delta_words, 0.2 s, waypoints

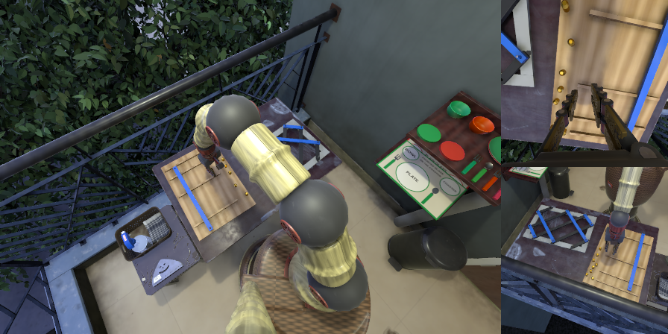R -177 968 442, 0 100 0, -69 0 -72, 29. Base. Camera 1682, 0 90 43, 100 0 0

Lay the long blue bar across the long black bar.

R left 44 near 31 cw 4 B500500500
